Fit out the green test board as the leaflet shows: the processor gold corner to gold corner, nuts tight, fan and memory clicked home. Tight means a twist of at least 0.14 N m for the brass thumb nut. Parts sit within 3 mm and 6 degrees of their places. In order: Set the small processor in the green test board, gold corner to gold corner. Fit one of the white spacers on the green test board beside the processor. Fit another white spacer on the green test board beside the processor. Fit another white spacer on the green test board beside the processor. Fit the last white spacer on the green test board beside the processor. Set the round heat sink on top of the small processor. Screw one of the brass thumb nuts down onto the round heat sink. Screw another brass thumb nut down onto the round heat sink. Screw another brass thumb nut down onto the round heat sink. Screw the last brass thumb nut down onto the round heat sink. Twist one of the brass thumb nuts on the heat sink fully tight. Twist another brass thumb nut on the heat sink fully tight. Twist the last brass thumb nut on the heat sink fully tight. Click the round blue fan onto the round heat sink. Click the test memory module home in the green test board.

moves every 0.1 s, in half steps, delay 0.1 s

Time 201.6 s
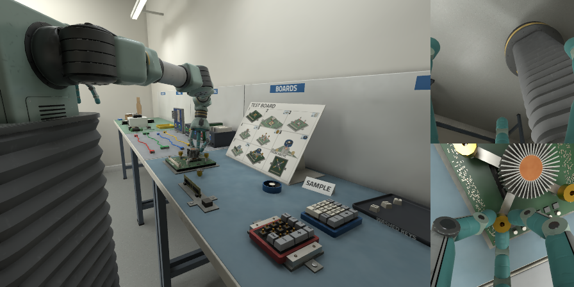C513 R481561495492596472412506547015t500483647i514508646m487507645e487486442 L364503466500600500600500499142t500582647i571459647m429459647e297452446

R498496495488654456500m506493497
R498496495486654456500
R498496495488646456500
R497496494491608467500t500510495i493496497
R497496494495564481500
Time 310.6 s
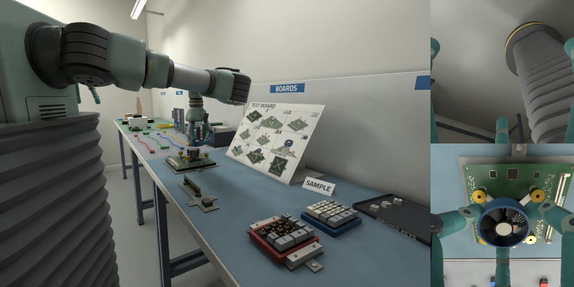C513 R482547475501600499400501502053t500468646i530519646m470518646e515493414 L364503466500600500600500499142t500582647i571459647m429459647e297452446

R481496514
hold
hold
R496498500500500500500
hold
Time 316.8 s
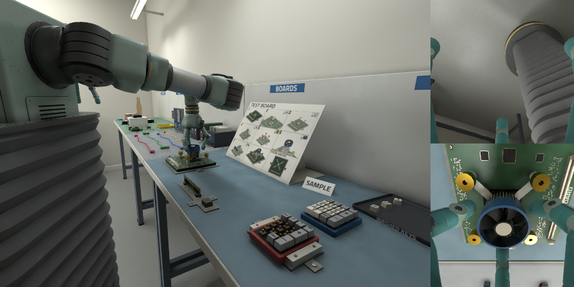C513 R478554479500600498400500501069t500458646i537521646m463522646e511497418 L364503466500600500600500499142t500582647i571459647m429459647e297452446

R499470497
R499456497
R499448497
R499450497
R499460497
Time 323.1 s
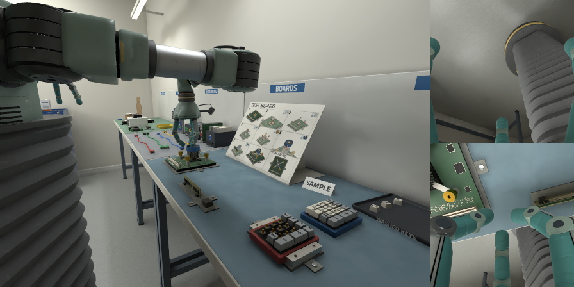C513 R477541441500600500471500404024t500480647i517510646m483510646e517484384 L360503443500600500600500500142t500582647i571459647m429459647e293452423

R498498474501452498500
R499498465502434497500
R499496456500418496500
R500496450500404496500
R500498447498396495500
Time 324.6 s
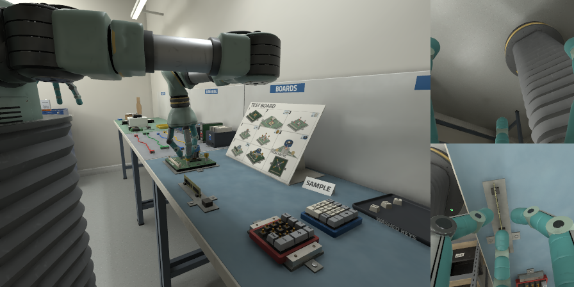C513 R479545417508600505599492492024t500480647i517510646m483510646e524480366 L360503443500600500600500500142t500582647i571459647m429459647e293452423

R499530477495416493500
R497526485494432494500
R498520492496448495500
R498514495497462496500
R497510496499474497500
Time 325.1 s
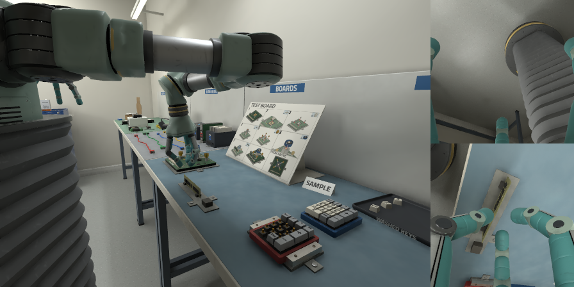C513 R479550414510599505590489541024t500480647i517510646m483510646e525482364 L360503443500600500600500500142t500582647i571459647m429459647e293452423

hold
hold
hold
hold
R502500488
R507506479
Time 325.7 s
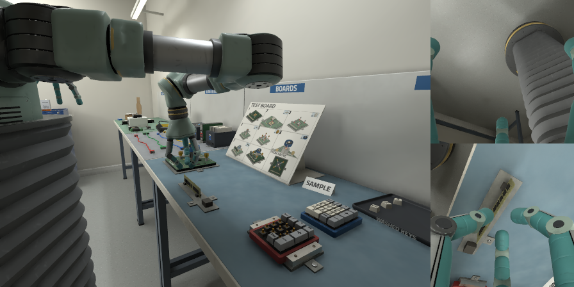C513 R479552414510599506586488549024t500480647i517510646m483510646e525482364 L360503443500600500600500500142t500582647i571459647m429459647e293452423

R514518467
R518532464
R517546469499500497500
R514556478
R510554490
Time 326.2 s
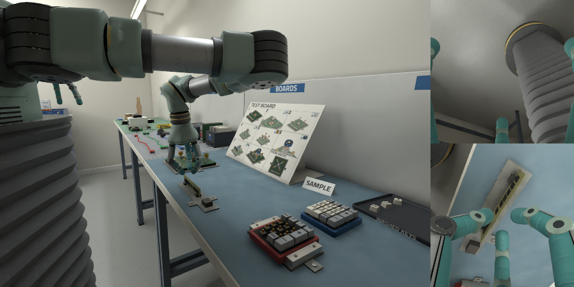C513 R481556409510599506586488549024t500480647i517510646m483510646e526482359 L360503443500600500600500500142t500582647i571459647m429459647e293452423

R506546497
R503532499
R501520498
hold
hold
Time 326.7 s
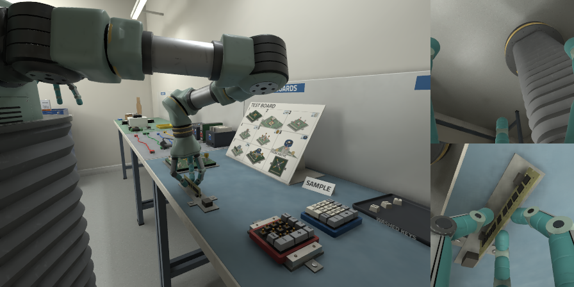C513 R483565408511599506586487549024t500480647i517510646m483510646e526484359 L360503444500600500600500500142t500582647i571459647m429459647e293452423

hold
hold
Rt500505500i497498500m503498500
Ri496498500m504498500
Rt500505500i496498500m504498500
Rt500505500i496498500m504498500
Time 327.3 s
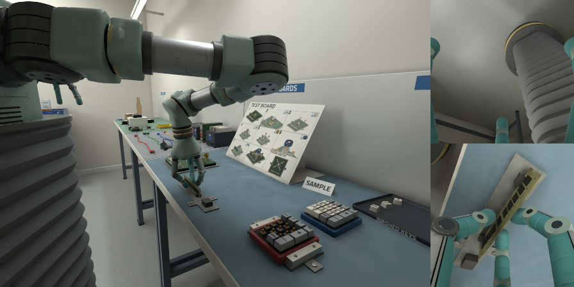C513 R483565408511599506586487549018t500483647i515509646m485508647e525485359 L360503443500600500600500500142t500582647i571459647m429459647e293452423

Rt500505500i496498500m504498500
Rt500505500i496498500m504498500
Rt500506500i496498500m504497500
Rt500501500i496497500m505497500
Ri495497499m505497499
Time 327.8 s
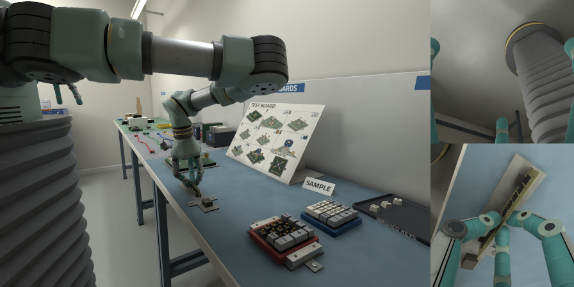C513 R483565408511599506586487549007t500490647i511507647m490506647e525485359 L360503443500600500600500500142t500582647i571459647m429459647e293452423

Ri495496499m506496499
Ri495496499
Rt500518490i481488486m520488485
Rt500532477i466480465m535479464
Rt500540465i459476446m542475445
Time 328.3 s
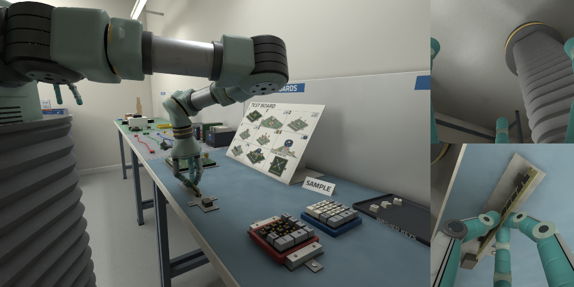C513 R483565408511599506586487549001t500490647i506504647m494504647e525485359 L360503443500600500600500500142t500582647i571459647m429459647e293452423

Rt500538467i460476448
Rm540475447
Rt500536469
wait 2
R497478498
R497454498
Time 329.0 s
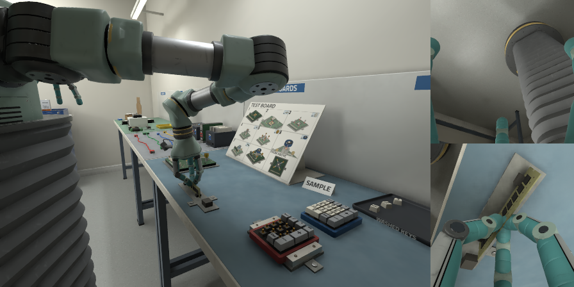C513 R483565408511599506586487549000t500493645i505504646m496504646e525485359 L360503443500600500600500500142t500582647i571459647m429459647e293452423

R496422503
R492398510
R482386536e495474534
R469388568e484474574
R453412604e471478619
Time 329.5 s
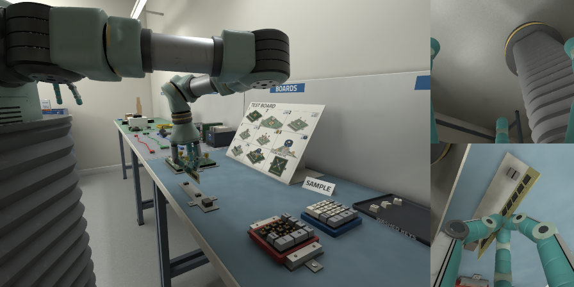C513 R482552409511599506586487549000t500493645i505504646m496504646e526482358 L360503443500600500600500500142t500582647i571459647m429459647e293452423

R442442628e457482643
R435470645
R433484650
R432492652
R433496650
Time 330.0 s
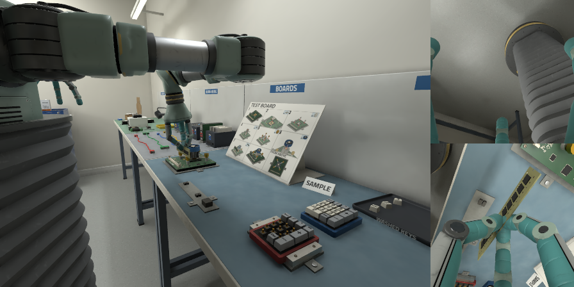C513 R473541433511599505586488549000t500493645i505504646m496504646e518478382 L360503444500600500600500500142t500582647i571459647m429459647e293452423

R432508647
R436520640
R448540615
R461554586
R476558551
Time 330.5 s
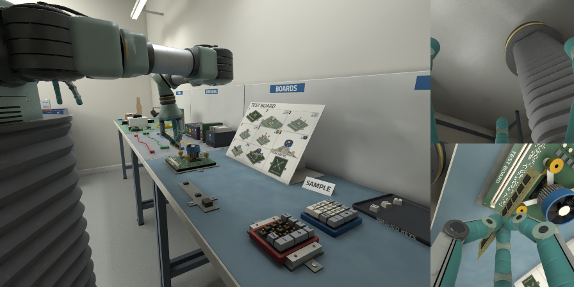C513 R461544461511599505586488549000t500493645i505504646m496504646e502479406 L360503443500600500600500500142t500582647i571459647m429459647e293452423

R486550524
R495534509
R497520501
hold
R498502499
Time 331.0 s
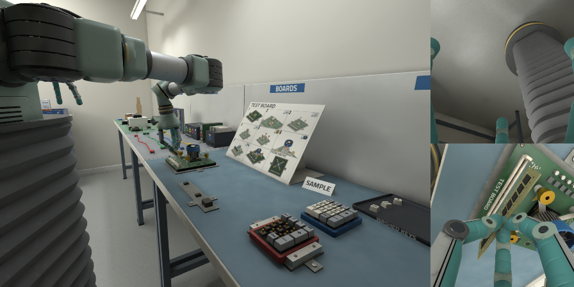C513 R458553467511599506586487549000t500493645i505504646m496504646e496484410 L360503443500600500600500500142t500582647i571459647m429459647e293452423

hold
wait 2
R498500499
R502502501498500503500
R503506504
R502508501
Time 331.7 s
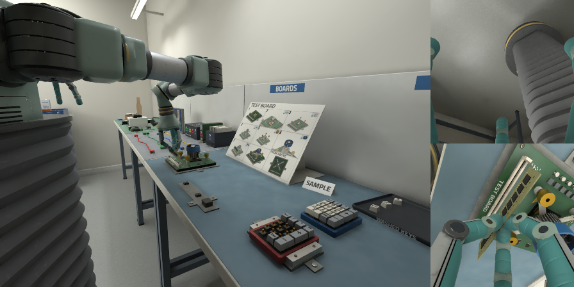C513 R458554468511599506586488549000t500493645i505504646m496504646e496485411 L360503443500600500600500500142t500582647i571459647m429459647e293452423

R500510500
R498512499
R498512499500502500500
R499512497
R499512497
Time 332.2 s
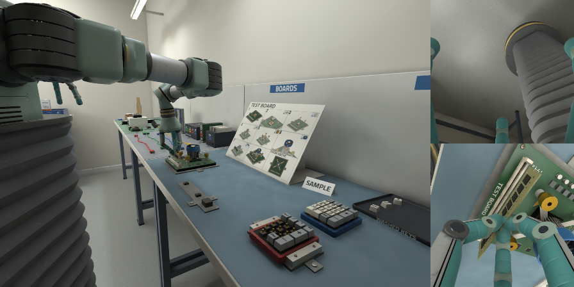C513 R458556468510599505587489549000t500493645i505504646m496504646e496486411 L360503443500600500600500500142t500582647i571459647m429459647e293452423

R499512497
R499512497
R499512497
R498512499
R499512497
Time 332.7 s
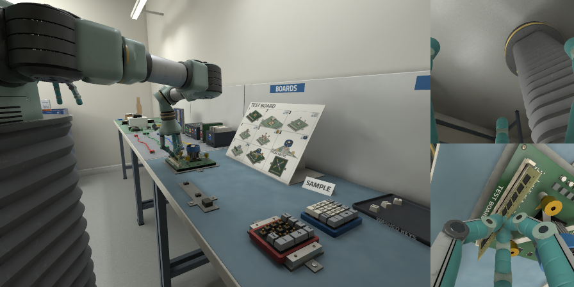C513 R458559468510599505587489548000t500493645i505504646m496504646e495488411 L360503443500600500600500500142t500582647i571459647m429459647e293452423

R499516497
R499518497
R499522497t500535471i462476452m539476451
R499522497t500533472i462477454m538476453
R500526496t500531476i465478461m536478459
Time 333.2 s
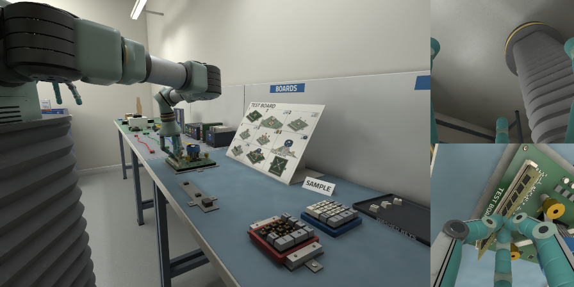C513 R458560468510599505587489548000t500494645i505504645m496504646e495489411 L359503443500600500600500500142t500582647i571459647m429459647e293452423

R500528496t500527480i468480467m533479466
R500532496t500524483i471481472m530481471
R502536497t500521487i475483478m526483477
R502540497t500517490i479486483m522485482
R501536498t500514493i483488487m518487486
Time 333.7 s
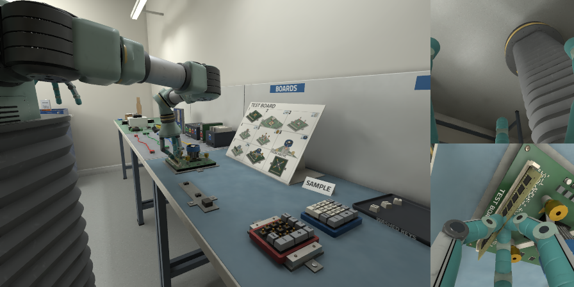C513 R458562468510599505587489548000t500494645i505505645m495505646e495490411 L359503443500600500600500500142t500582647i571459647m429459647e293452424

R502540497t500510496i488491492m513490491
R502500501t500505498i493493496m508492495
R503498499t500506497i493492495m509491494
Rt500508496i491491493m511491493
Ri490491493m512490492
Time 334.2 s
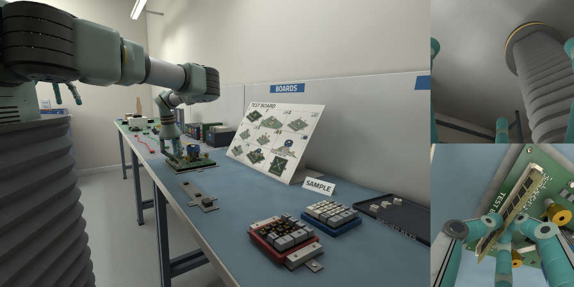C513 R458563468510599504587489548001t500492646i505506646m494506647e494490411 L359503444500600500600500500142t500582647i571459647m429459647e293453423

Rt500511495i489491492m513490491
Rt500512494i488490491m514490490
Rt500513493i486490490m515489489
R499492497t500514492i485489489m516489488
R499490497t500515492m517488488
Ri484488488m518488487
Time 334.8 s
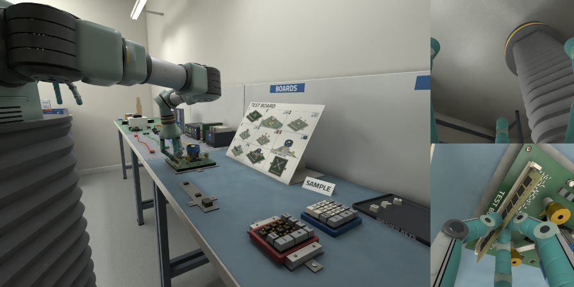C513 R458563468510599504587490548000t500491646i505505646m495505646e495490411 L360503444500600500600500500142t500582647i571459647m429459647e293452423

Rt500516491i483488487m519487486
Rt500517490i481487486m519487485
Rt500518490i481487485m520486484
Rt500519489i480486484m521486483
Rt500520488i479486483m522485482
R499492497t500519489m521486483
R501496498t500511493i488491490m512491489
R501500498t500498498i502499497m498499497
Rt500492500i510504500m490504500
R501500498t500492500i510504501
Rt500493501m492504502
R499498497t500497500
